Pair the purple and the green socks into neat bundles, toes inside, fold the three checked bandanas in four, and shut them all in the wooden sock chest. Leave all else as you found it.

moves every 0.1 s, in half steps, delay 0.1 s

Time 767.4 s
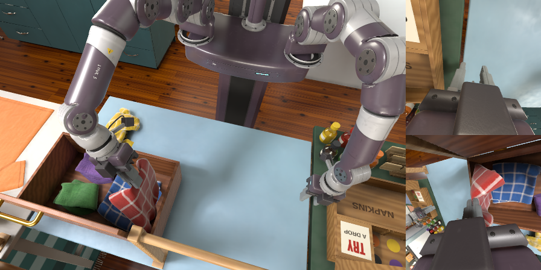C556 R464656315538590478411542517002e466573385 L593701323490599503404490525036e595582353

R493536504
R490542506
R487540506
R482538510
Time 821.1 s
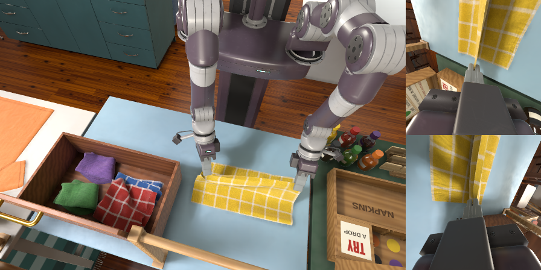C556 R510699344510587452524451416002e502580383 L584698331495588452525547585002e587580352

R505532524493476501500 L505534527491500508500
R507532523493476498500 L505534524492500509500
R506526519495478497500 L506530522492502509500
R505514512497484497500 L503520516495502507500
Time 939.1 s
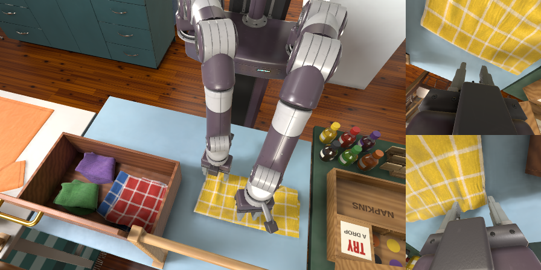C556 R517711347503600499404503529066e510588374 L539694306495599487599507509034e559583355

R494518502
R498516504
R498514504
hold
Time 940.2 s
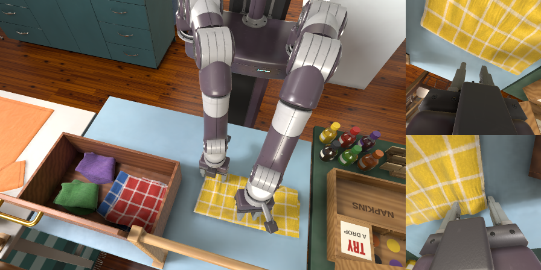C556 R516715347503600499404503529066e509592373 L539694306495599487599507509034e559583355

hold
hold
R500500503
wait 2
R508500501500498497490
R516500497499498496490
R520502496499500496490
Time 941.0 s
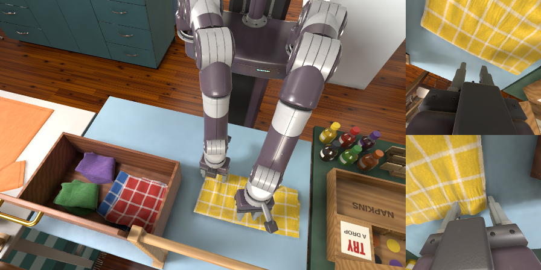C556 R517715347504600499404504528057e510592373 L538694306495599487599507509034e559583355

R522502494498500494490
R523502493498500494490
R523502493498500494490
R517502496499500496490
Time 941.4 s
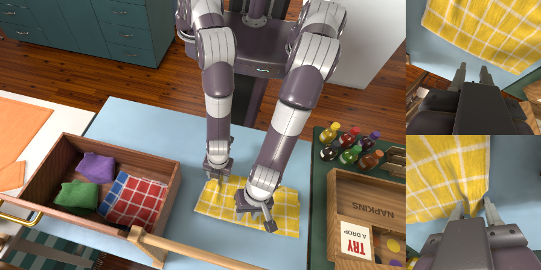C556 R520715346506600498404506528041e511593373 L538694306495599487599507509034e559583355

R510502496497502497490
R506502498497502497490
R503502500499500498490
R503502500500500497490
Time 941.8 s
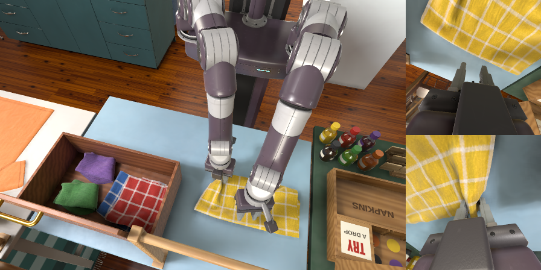C556 R522715345507600498404507528022e512593373 L539694306495599487599507509034e559583355

R501500502500500497490
R501500502499500498490
R501500502498500501493
R500500503500500500493
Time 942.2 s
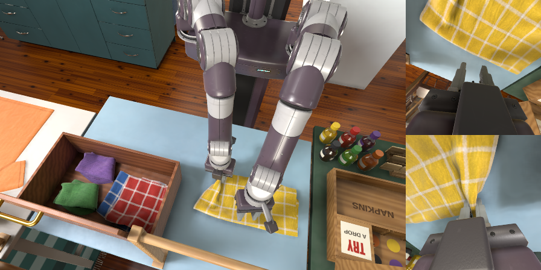C556 R522715345508600498404508528012e511593373 L539694306495599487599507509034e559583355

R498502501500500500494
R498502501500500500494
R498502501500500500494
R495496504500500503500
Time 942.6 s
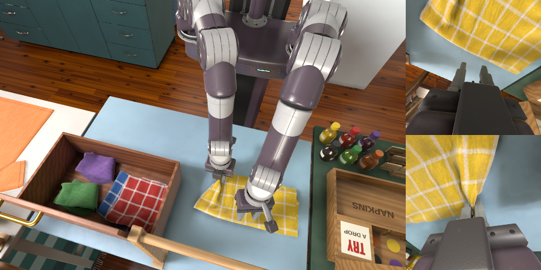C556 R522715345508600498404508528011e512593373 L539694306495599487599507509034e559583355

R491486505498502507500
R485474510495500510500
R479468516489500509500
R483474514480500504500
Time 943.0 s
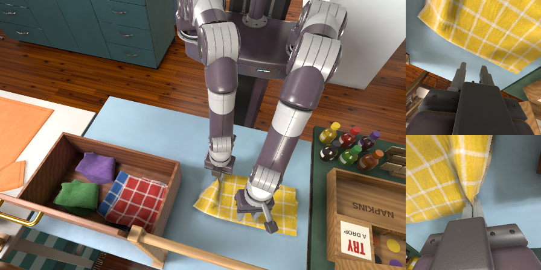C556 R519710347503600494404504528006e512587375 L539694305495599487599507509034e559583355

R491484511470498497500
R495492507466496495500
R496494501464498495500
R499496498466498495500
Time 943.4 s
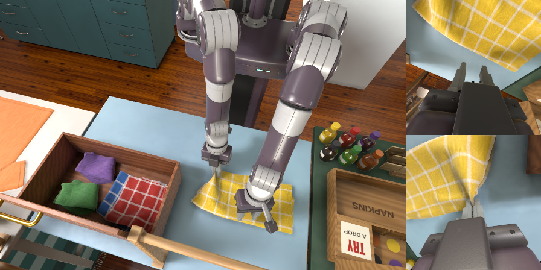C556 R518708348506596471404514525006e511584377 L539694306495599487599507509034e559583355

R500494497469498495500
R500496500476498497500
R501496502485498498500
R501498502493500498500
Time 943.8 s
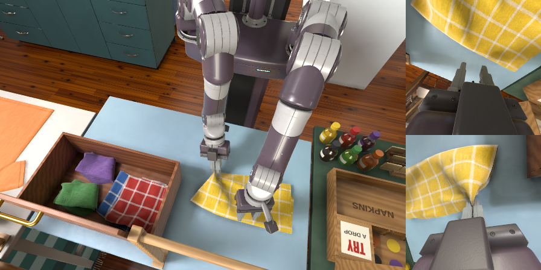C556 R518708348509589456404520520006e511586377 L539694306495599487599507509034e559583355

hold
hold
hold
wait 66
Le502510506
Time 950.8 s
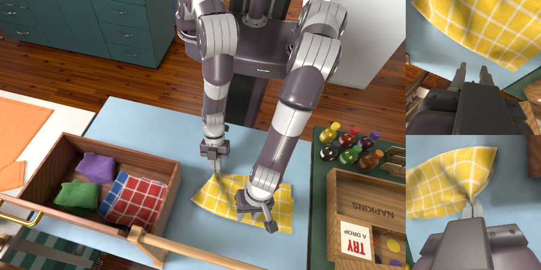C556 R518708348510589454404521520006e511587377 L539694306495599487599507509034e559583355

Re499502493
Le506518513
R500496500497500500500
L501502504502500499514
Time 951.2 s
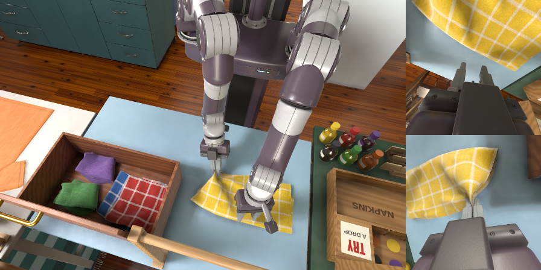C556 R518708348510588454404521520006e511587377 L539694306495599487599507509034e560586357

L496494501500496500500
L492500507502492499500
L484500509504482499500
L475500511507474499500
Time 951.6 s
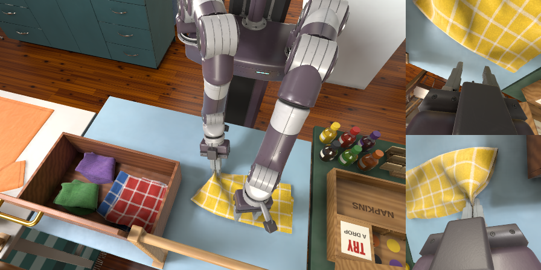C556 R518707347510588454404521520006e511587377 L537694306496599489599506516048e558586358

L469500516507470499500
L466502519507468499500
L462504520508466501500
L459506523510466499500
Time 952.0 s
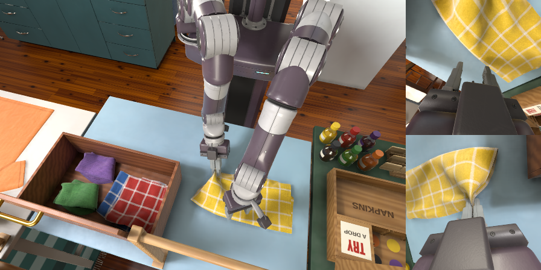C556 R518707348510588454404521520006e511587377 L530695309499600494592504539048e553589358

L456506522510466499500
L454506524508466501500
L451510526506466500500
L451514526503466500500
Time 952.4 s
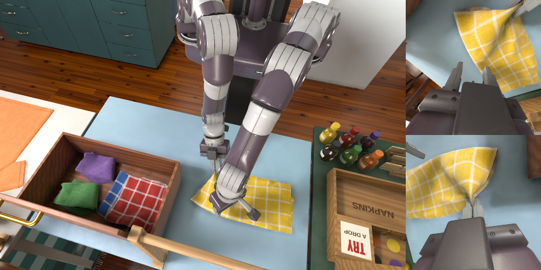C556 R518708347510588454404521520006e511587377 L520697314500600500579500561048e547594360

L448518529500466500500
L445522532498466501500
L444526533498466501500
L445528532500468503500
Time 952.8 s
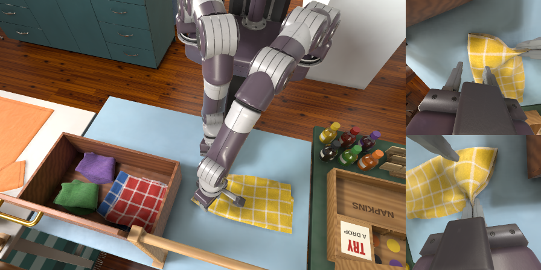C556 R518707348510588454404521520006e511587377 L510701319501600500564500577048e542598362

L457522524501476502500
L472514516500486500500
L485506510498492501500
hold
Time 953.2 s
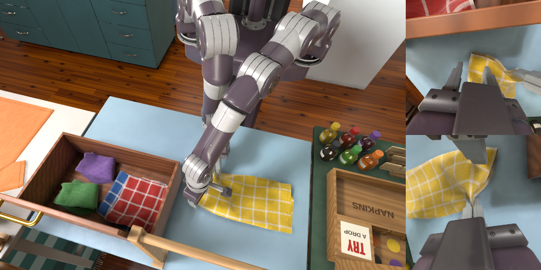C556 R518708347510588454404521520006e511587377 L501705323501600500551499586048e537605365

hold
hold
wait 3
L503498500
hold
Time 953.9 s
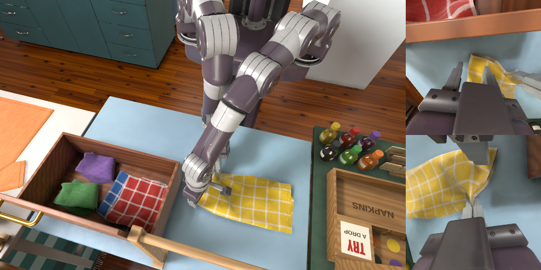C556 R518707348510588454404521520006e511587377 L501706323500600500551500586048e537605365

hold
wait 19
Re500500497 Le504512505
L501500502
L501508504500502500500
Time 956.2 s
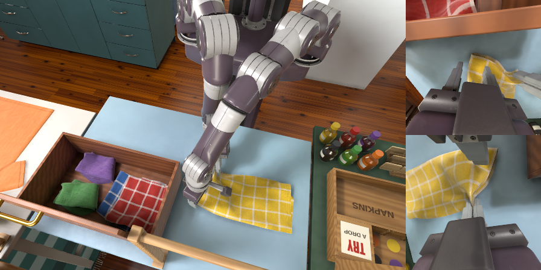C556 R518707347510588454404521520006e511587377 L501706323500600500551500586048e537606366

L500518506500504500500
Re500500497 L500530506500506500500e502540506
Re502500496 L500534506500506500500e504548507
L499530508500504500500e502540506
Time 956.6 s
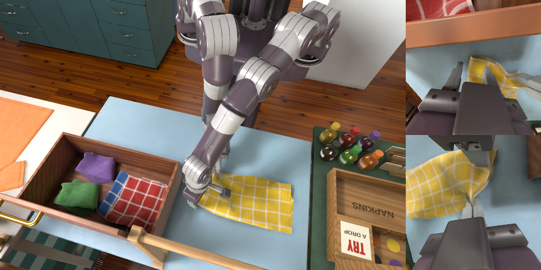C556 R518707347510588454404521520006e511587377 L501710324500600500553500585048e537610366

L500522506500504500500
hold
L500500503
hold
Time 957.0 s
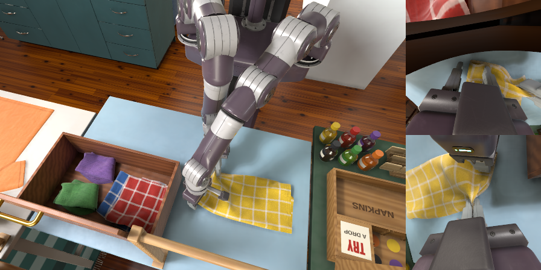C556 R518707347510588454404521520006e511587377 L501715325500600501555499583048e538616367

hold
hold
L501500502
hold
hold
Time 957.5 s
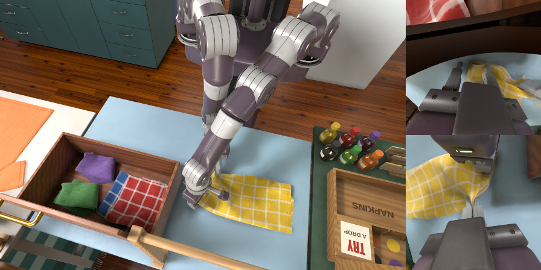C556 R518707348510588454404521520006e511587377 L501715325500600501555499583048e537616367

hold
hold
L501500502
hold
L501500502
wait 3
L501500502
L501502502
hold
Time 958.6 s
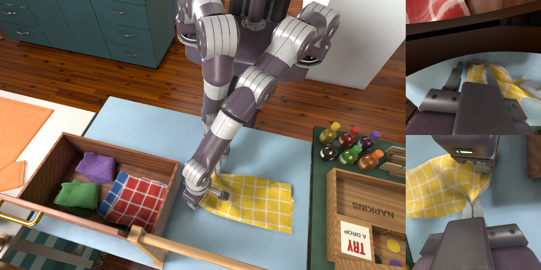C556 R518707348510588454404521520006e511587377 L501715325500600501555499583048e538617367

hold
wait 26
L504502507498500501460
L509500513498500501460
L513500518498500501460
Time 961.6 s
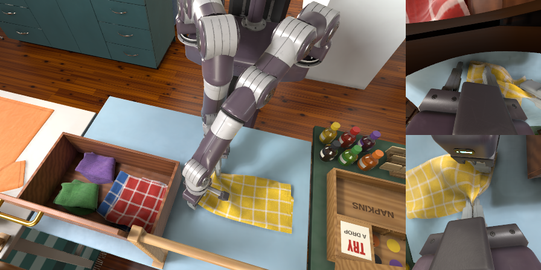C556 R518707347510588454404521520006e511587377 L502715326500600501555500583026e538615368

L512502516
L508500512
hold
hold
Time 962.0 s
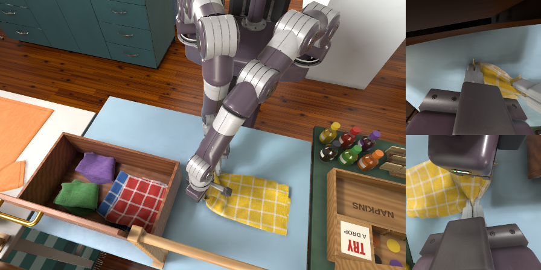C556 R518708347510588454404521520006e511587376 L503715328500600500555500584002e538612368

hold
hold
R501490504498498501500 L503490500498496501500
R501482507498494504500 L506478498498492501500
R501468513497488505500 L510454494495484504500
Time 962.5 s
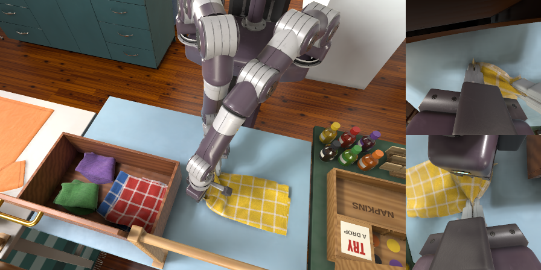C556 R518707348510588453404521519006e511586377 L504714328499600500553501585002e538610368

R502456517495482507500 L515434490494478505500
R502446517495480510500 L518422487492472507500
R500444516494480511500 L522422486494470508500
R501446513495480512500 L525424486494470508500
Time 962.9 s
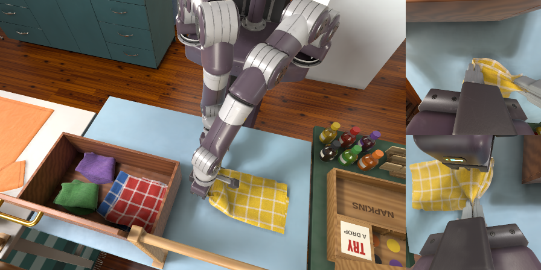C556 R518697350511587452401516506006e511576381 L507701326496600495538506592002e542594369

R501448510498478513500 L525428486494470508500
R501448507498478513500 L528434486492470509500
R500450506498478513500 L532440488492470509500
R498452504498478513500 L536442487491470508500
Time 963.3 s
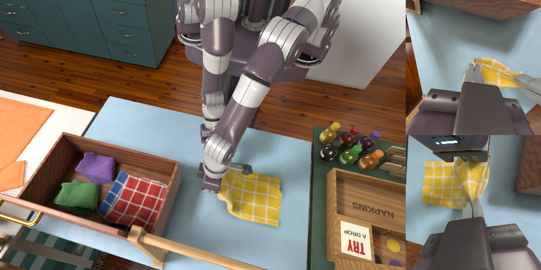C556 R518688351511586451401508492006e510569385 L512688324492599491519510598002e547584371

R500452503496478514500e496476517 L538444486491470508500e536458517
R498454501498476515500 L539448487492470509500
R498454501499476514500 L541450486492470509500
R497454503499478514500 L541450486492470509500
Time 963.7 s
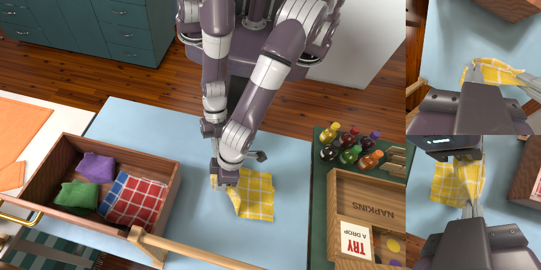C556 R518677350511586451404497473006e509558391 L520676322488598484493515599002e556571376

R496454501499478514500 L538448488492470509500
R496452498498478513500 L533444492491470511500
R496452498499478514500 L529442491491470511500
R493446495498476515500 L525436489492470512500
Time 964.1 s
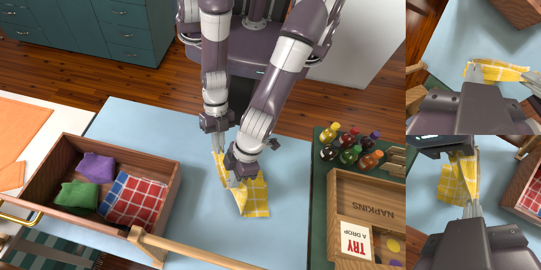C556 R518669349511586451409489460003e507552396 L527667321486596477473518595002e561565379

R492442494497474518500 L522434492491470514500
R488440489497474518500 L520430493491470514500
R484438485494474518500 L518428493491472514500
R480436483493476519500 L518428493492472515500
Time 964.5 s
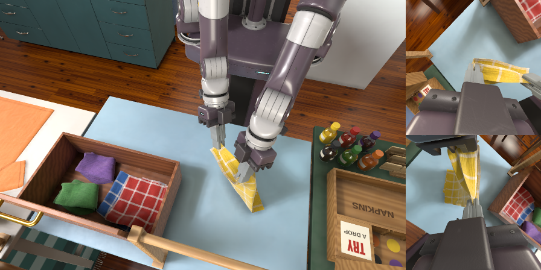C556 R516657346510586449420477445003e505544404 L531654320483593469452520586002e567556386

R477434480493476519500 L518426493490472516500
R475432477493476519500 L516422494490474516500
R471432475494476521500 L512420495490474516500
R468428472493478522500 L509418495490476516500
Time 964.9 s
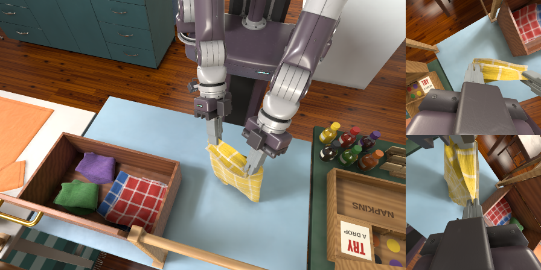C556 R513643341509583445435463433003e502538412 L534639319479589460435518574002e572549394

R465424472493478522500e490492519 L506416495490478516500e519466534
R462422472493480522500e486484533 L502416493492480515500e514462528
R462422472491480521500 L495420491493484514500e511470525
R459422472491482521500e492492515 L491422489493486514500e508480522
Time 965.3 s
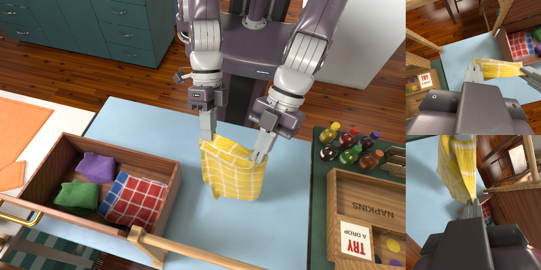C556 R507626333505580441456449426003e498533420 L534621317475583451421512561002e576541403

R458422470493482522500e490492522 L487420488493486514500
R457424471493484522500 L483418486493488514500
R457424471491486521500 L480420486493490514500
R457428471493488519500 L478424487495490512500
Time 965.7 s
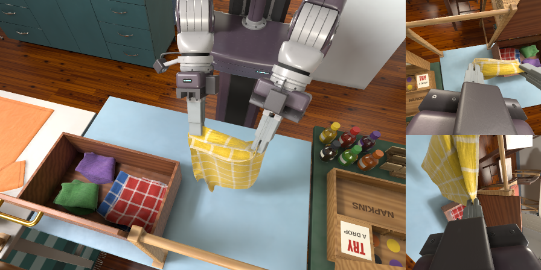C556 R501612327503578437472440425003e497532424 L531607315471579446416506554002e577539405

R459434474494490518500 L477430488495492510500
R467452481496494514500 L484446490495494507500
R477468488496498511500 L490466495497496505500
R486484496 L499480498
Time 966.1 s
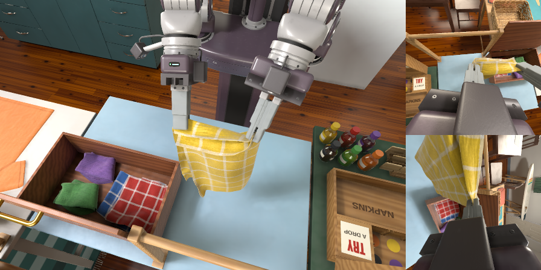C556 R493599321499575434486434426003e495532425 L525593312468575442413501549002e577537406

R494492500 L503490500
hold
hold
R494498502500500500500
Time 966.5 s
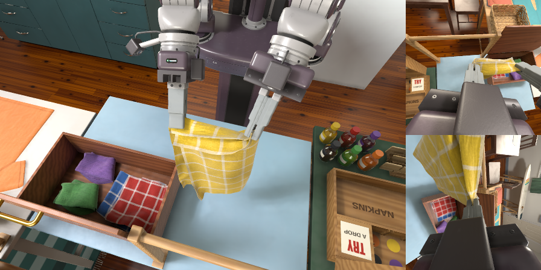C556 R493597320498574433487433427003e495532425 L525592312467574442413500549002e577537406

hold
hold
hold
hold
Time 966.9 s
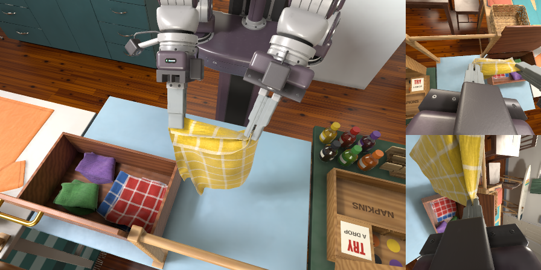C556 R493597320499574433488433426003e495532425 L525592312467574442413500549002e577537406

hold
hold
hold
hold
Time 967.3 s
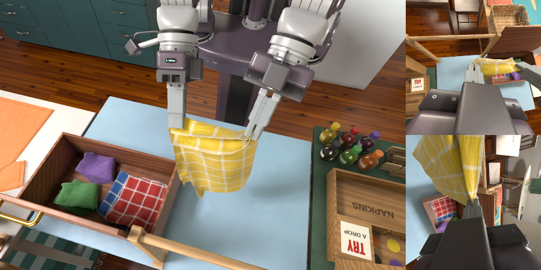C556 R493597320499574433488433426003e495532425 L525592312467574442413500549002e577537406

hold
hold
hold
hold
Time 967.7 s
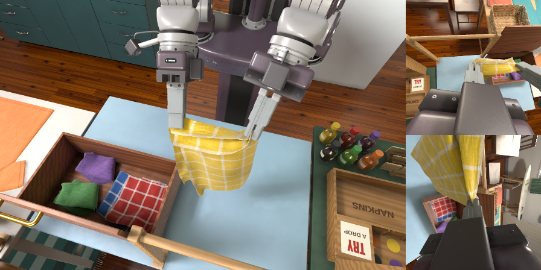C556 R493597320499574433488433426003e495532425 L525592312467574442413500549002e577537406

hold
hold
B500498500
B500489500
B500474500
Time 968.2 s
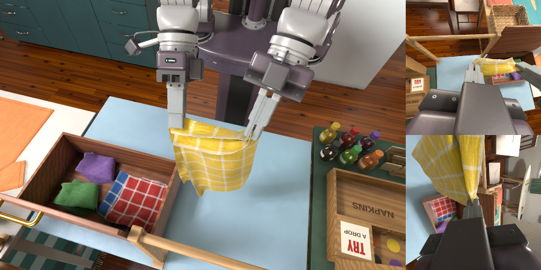C556 R493597320499574433488433426003e495532425 L525592312467574442413500549002e577537406

B500459500
B500448499
B500442499
B500440499
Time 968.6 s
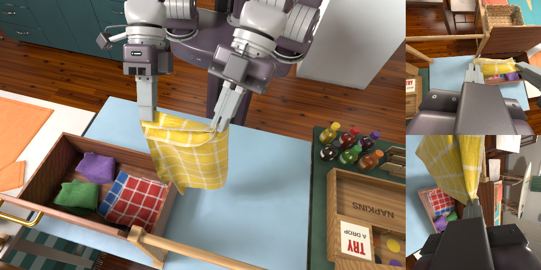C556 R471597326499574433487433427003e474532431 L503592317467574442413500550002e555537411

B500443499
B500450499
B500462500
B500475500
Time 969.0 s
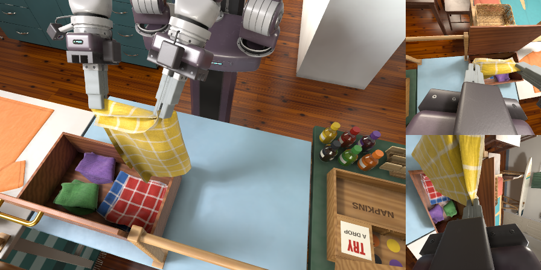C556 R449597332499574433487433427003e453532436 L481592323467574442413501550002e535537417

B500490500
R507498499
hold
hold
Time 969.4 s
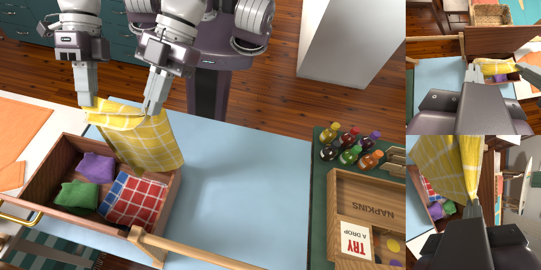C556 R449597332499574433488433426003e451532437 L481592323467574442413500550002e533537417

hold
hold
hold
hold
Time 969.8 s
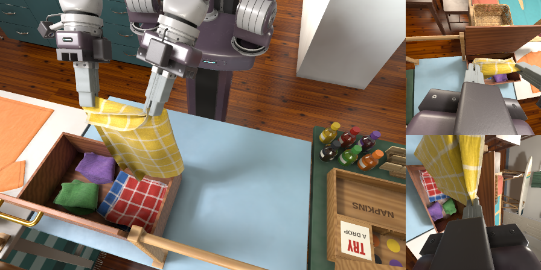C556 R448597332499574433487433427003e451532437 L480592323467574442413500550002e532537417

hold
R504498502500500500500 L504498502500500500500
hold
R497498503
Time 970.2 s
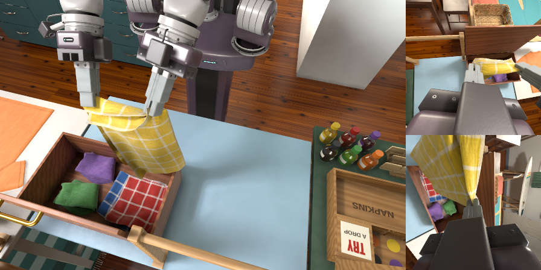C556 R449598332499574433487433426003e451532437 L480592323467574442413500550002e532537417

hold
hold
hold
hold
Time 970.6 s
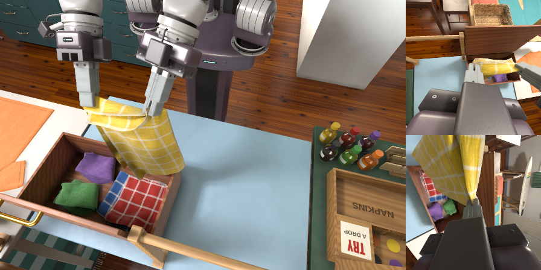C556 R448598332499574433487433426003e451532437 L480592323467574442413500550002e532537417

hold
hold
hold
hold
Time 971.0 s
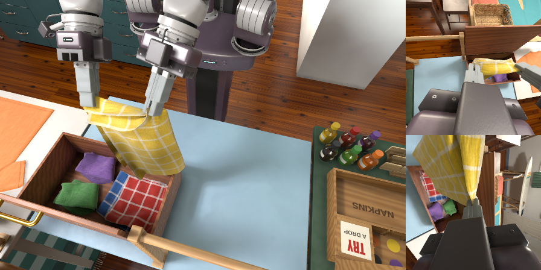C556 R448598332499574433487433426003e451532437 L480592323467574442413500550002e532537417

hold
hold
hold
hold
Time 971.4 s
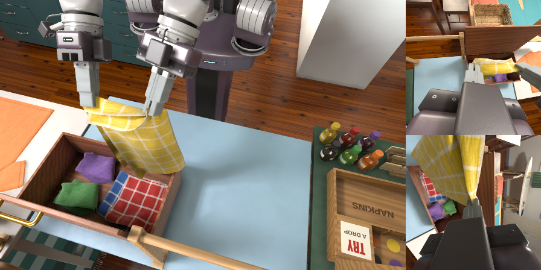C556 R448598332499574433487433426003e451532437 L480592323467574442413500550002e532537417

hold
hold
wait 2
R491498505500502503500 L493498504500500500500
R481498509 L482500507501502502500
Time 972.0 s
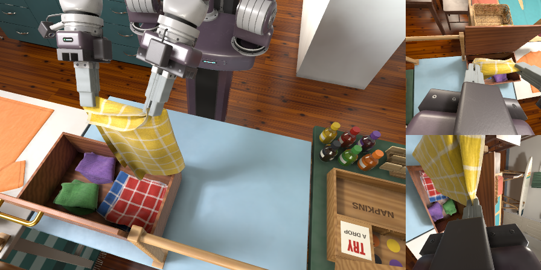C556 R448598332499574433487433426003e451532437 L480592323467574442413500550002e532537417

R462500514501504504500 L465504512503504503500
R448504519501506507500 L451510514503504503500
R440510523504506510500 L441516514503506503500
R442516524505506509500 L441522514505506503500
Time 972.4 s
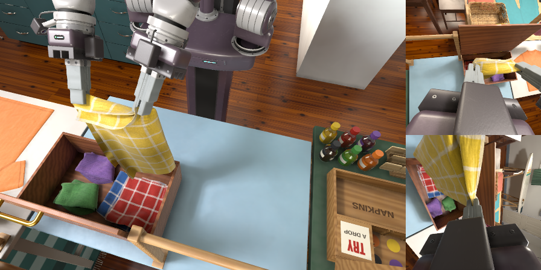C556 R440598335494574433488433427003e449531438 L472593325464575444415498552002e529539415

R456524525507506505500 L454536514506506500500
R470534523507506502500 L469548511506506498500
R487546519508506501500 L485558507506504495500
R499558517510504499500 L497564505505504493500
